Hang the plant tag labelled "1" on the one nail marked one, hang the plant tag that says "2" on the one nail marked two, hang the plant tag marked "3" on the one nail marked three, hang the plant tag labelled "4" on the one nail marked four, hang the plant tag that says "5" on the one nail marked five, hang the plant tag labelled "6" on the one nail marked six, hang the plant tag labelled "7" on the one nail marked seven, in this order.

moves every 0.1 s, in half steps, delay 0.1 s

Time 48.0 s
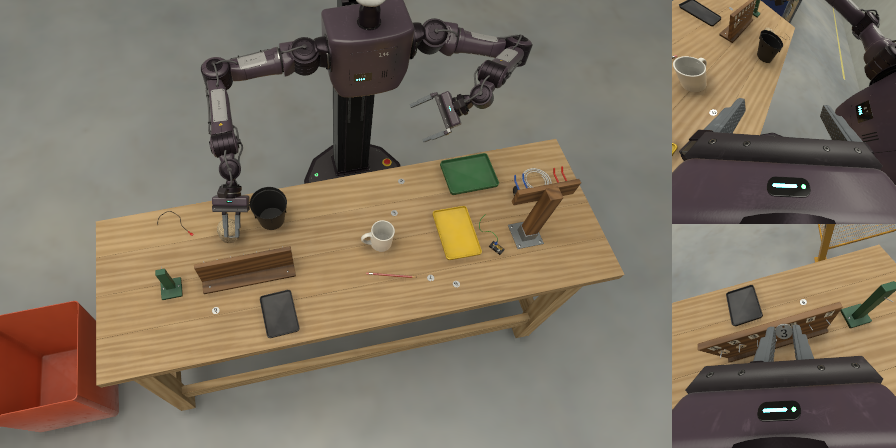C562 R419886445500564424400500500024e401835571 L567850531412547488466458584110e658843607

R560568539500478500500
R550564519503482501500
R535556497504484500500
R523542482506488500500
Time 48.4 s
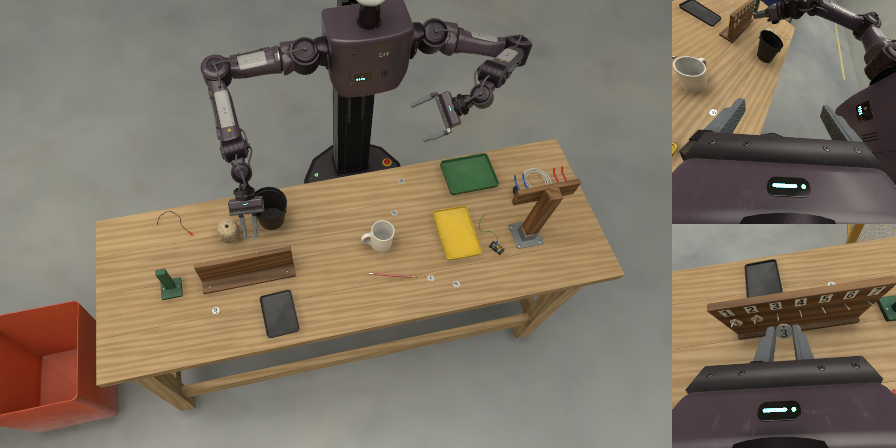C562 R431901451512566425401500484024e401835574 L567850532412547488466458584110e658843607

R512532480505494502500
R506520483503498501500
R504512488
R502504495500500500500
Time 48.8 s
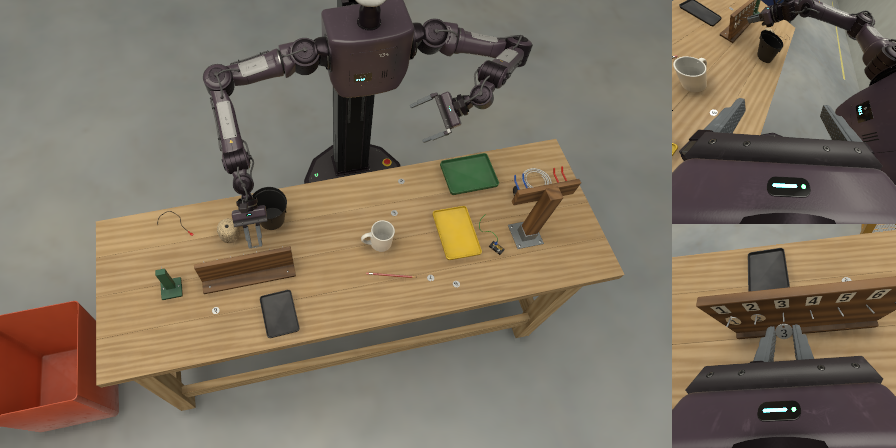C562 R433908446515568428402500480024e403838567 L567850531412547488466458584110e658843607

hold
hold
hold
R502498499
R501498497
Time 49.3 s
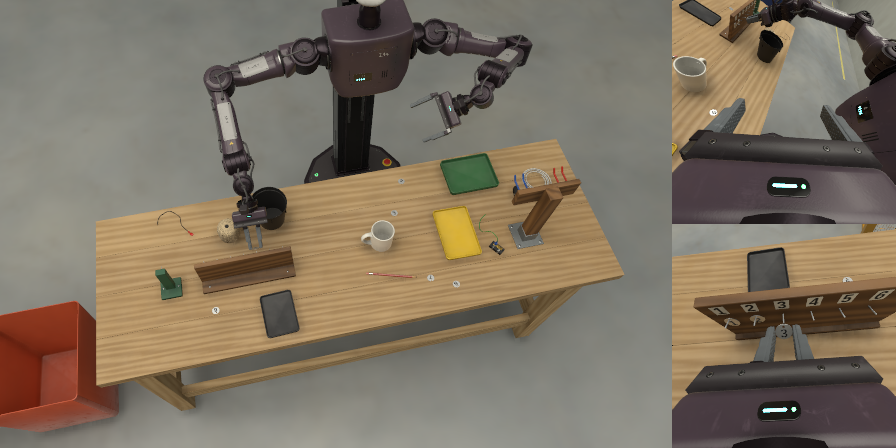C562 R433909446515568428402500480024e403839566 L567850531412547488466458584110e658843607

R501498497
R501500497
R503500497
R503502497
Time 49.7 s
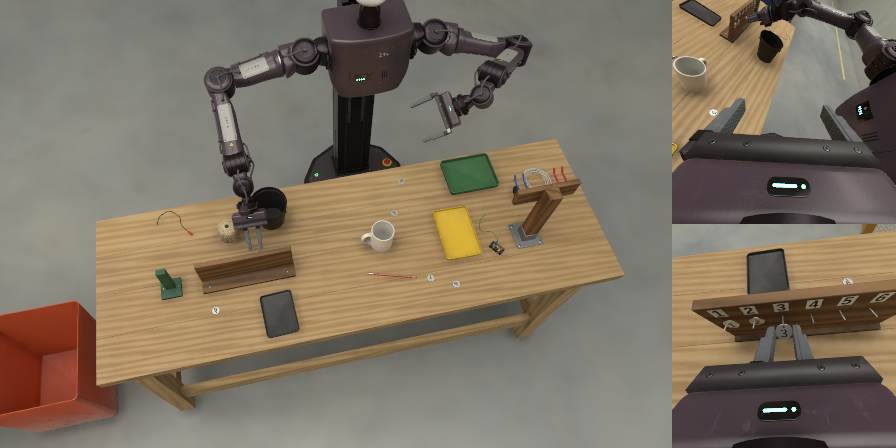C562 R433909444515568428402500480024e404839565 L567850531412547488466458584110e658843607

R502502495e503496486
R502502495
hold
hold
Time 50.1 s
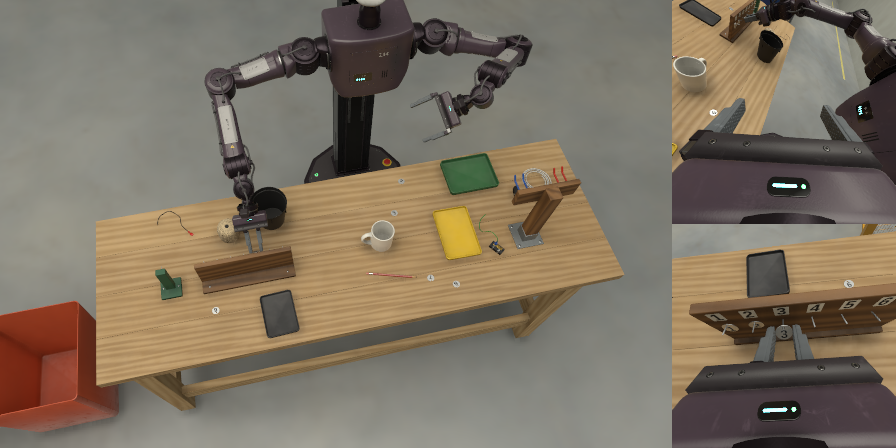C562 R433910443515568428402500480024e404839563 L567850531412547488466458584110e658843607

hold
R501500497
R503502492
R505502491
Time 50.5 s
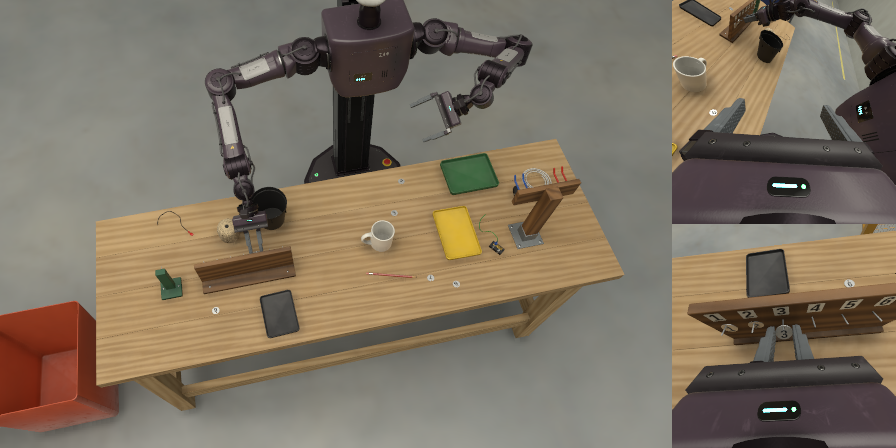C562 R434910442515568428402500480024e405839562 L567850531412547488466458584110e658843607

R502502493500500500515
R501500497500500500512
hold
hold
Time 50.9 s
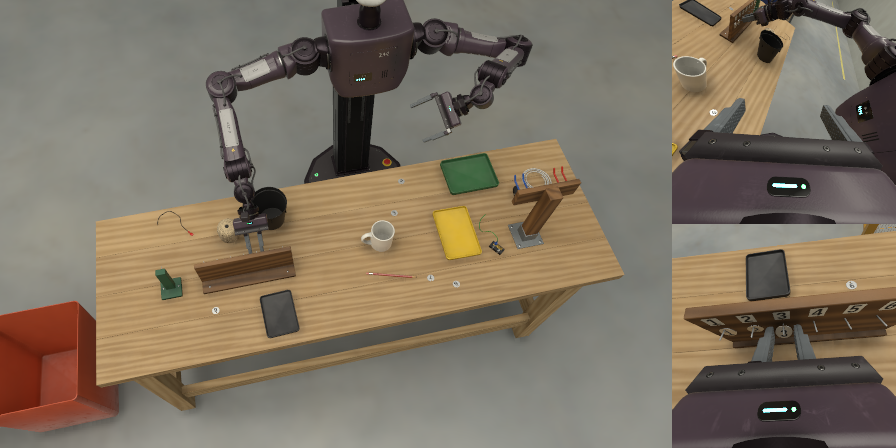C562 R434911441515568428402500480035e405840561 L567850531412547488466458584110e658843607

R501498502
hold
hold
hold
hold
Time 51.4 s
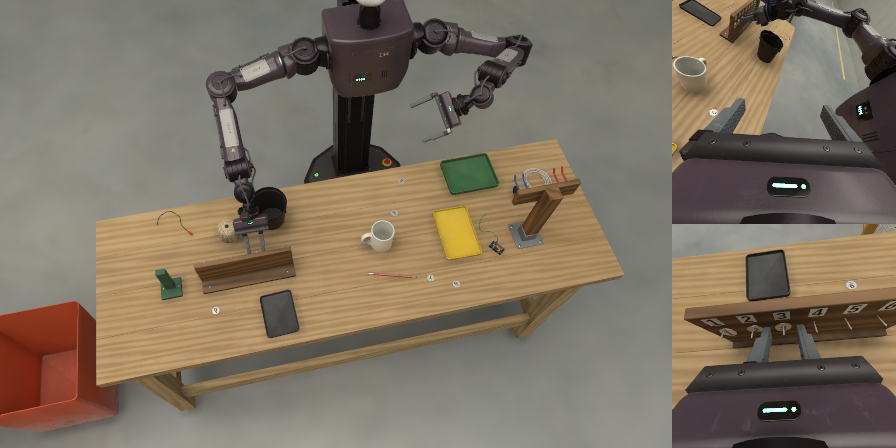C562 R434911440515568428402500480036e405840560 L567850531412547488466458584110e658843607

hold
R498484516498500501504 L513504499499494496500
R495468530 L527512492499486492500
R493442542495502498500 L541518488497480488500
R493420543493506498500 L550522485498474484500
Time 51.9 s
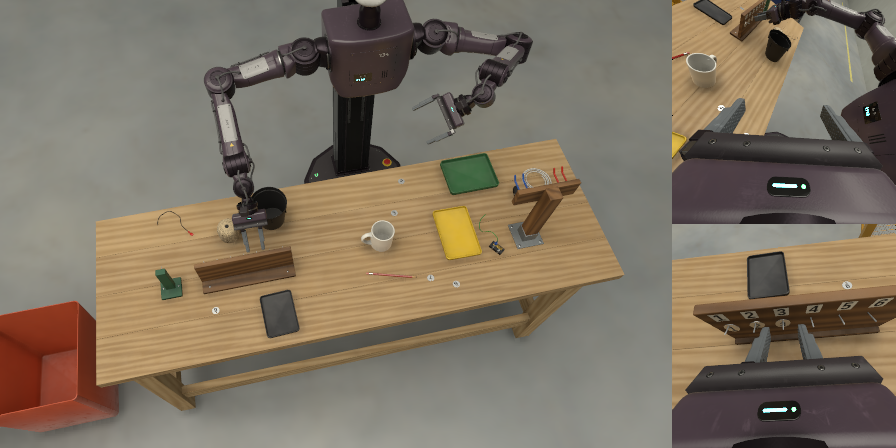C562 R433907444515567428402500480040e404838564 L570852530415550482459460582110e658842610

R497404529494506500500 L555524481500468483500
R503398514497506499500 L557524480500466483500
R514400509500508500500 L554524479497466486500
R527404515502508499500 L553522477494466491500
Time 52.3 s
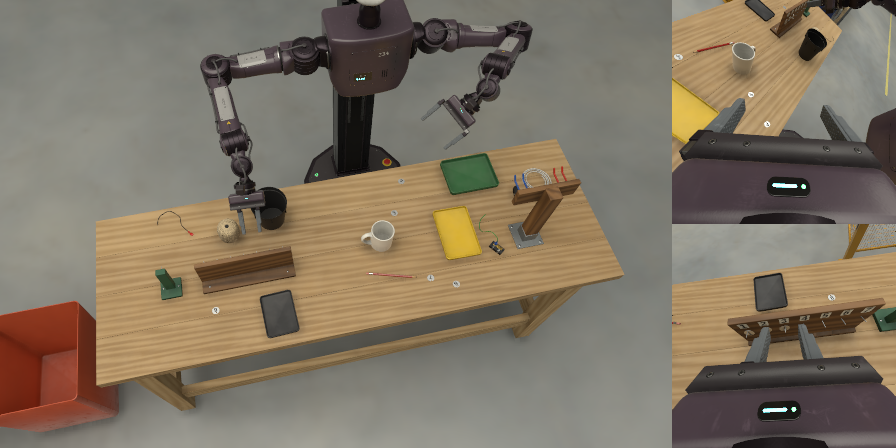C562 R433886450511564424401500485040e401835574 L582857525429560463436468570110e659838618

R544412525500506500500 L553522481494466491500
R559424535501506502500 L554520483494464491500
R573444542501508502500 L554520483494464491500
R583462547500508500500 L555520481494464491500
